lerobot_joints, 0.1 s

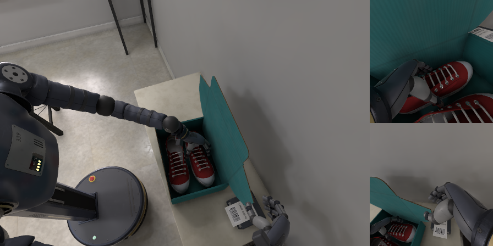R joints 60 30 -10 56 69 -77 12, 717 -291 349, 1 72 -69, 100 0 1, 36, tips 15 21 124, 21 72 125, 4 73 125, -12 73 122, -27 75 109. L joints 37 9 -42 67 30 -47 39, 640 -9 53, -2 -45 -89, -100 7 -1, 92, tips 15 10 124, 22 -97 126, 4 -97 125, -13 -98 122, -28 -98 106. Torso joints 744. Base. Camera 496 -300 950, 13 47 -88, 97 -26 0
{"right_j1.pos": 59.8, "right_j2.pos": 29.8, "right_j3.pos": -10.4, "right_j4.pos": 56.3, "right_j5.pos": 69.4, "right_j6.pos": -77.0, "right_j7.pos": 11.7, "right_grip.pos": 38, "right_thumb_x.pos": 15.1, "right_thumb_y.pos": 21.2, "right_thumb_z.pos": 124.2, "right_index_x.pos": 20.8, "right_index_y.pos": 72.1, "right_index_z.pos": 125.1, "right_middle_x.pos": 4.2, "right_middle_y.pos": 72.6, "right_middle_z.pos": 125.3, "right_ring_x.pos": -12.2, "right_ring_y.pos": 72.9, "right_ring_z.pos": 121.6, "right_little_x.pos": -27.5, "right_little_y.pos": 75.1, "right_little_z.pos": 109.5, "left_j1.pos": 36.6, "left_j2.pos": 8.8, "left_j3.pos": -42.3, "left_j4.pos": 67.3, "left_j5.pos": 30.0, "left_j6.pos": -46.7, "left_j7.pos": 38.6, "left_grip.pos": 96, "left_thumb_x.pos": 14.7, "left_thumb_y.pos": 9.8, "left_thumb_z.pos": 123.7, "left_index_x.pos": 21.5, "left_index_y.pos": -97.3, "left_index_z.pos": 125.9, "left_middle_x.pos": 4.0, "left_middle_y.pos": -97.2, "left_middle_z.pos": 125.4, "left_ring_x.pos": -12.7, "left_ring_y.pos": -97.7, "left_ring_z.pos": 121.8, "left_little_x.pos": -28.2, "left_little_y.pos": -98.1, "left_little_z.pos": 105.6, "t1.pos": 744.4, "forward.pos": 0.0, "left.pos": 0.0, "turn_left.pos": 0.0}

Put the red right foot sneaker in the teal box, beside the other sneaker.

{"right_j1.pos": 59.8, "right_j2.pos": 29.9, "right_j3.pos": -10.3, "right_j4.pos": 56.3, "right_j5.pos": 69.4, "right_j6.pos": -77.1, "right_j7.pos": 11.7, "right_grip.pos": 38, "right_thumb_x.pos": 15.3, "right_thumb_y.pos": 21.7, "right_thumb_z.pos": 124.6, "right_index_x.pos": 20.8, "right_index_y.pos": 71.5, "right_index_z.pos": 124.8, "right_middle_x.pos": 4.2, "right_middle_y.pos": 72.0, "right_middle_z.pos": 125.8, "right_ring_x.pos": -12.3, "right_ring_y.pos": 73.2, "right_ring_z.pos": 121.7, "right_little_x.pos": -27.4, "right_little_y.pos": 75.4, "right_little_z.pos": 109.5, "left_j1.pos": 36.7, "left_j2.pos": 8.9, "left_j3.pos": -42.2, "left_j4.pos": 67.9, "left_j5.pos": 30.0, "left_j6.pos": -47.2, "left_j7.pos": 38.8, "left_grip.pos": 94, "left_thumb_x.pos": 14.7, "left_thumb_y.pos": 7.8, "left_thumb_z.pos": 124.7, "left_index_x.pos": 21.5, "left_index_y.pos": -97.2, "left_index_z.pos": 125.9, "left_middle_x.pos": 4.0, "left_middle_y.pos": -97.7, "left_middle_z.pos": 125.4, "left_ring_x.pos": -12.7, "left_ring_y.pos": -98.1, "left_ring_z.pos": 121.8, "left_little_x.pos": -28.3, "left_little_y.pos": -98.1, "left_little_z.pos": 105.6, "t1.pos": 744.4, "forward.pos": 0.0, "left.pos": 0.0, "turn_left.pos": 0.0}
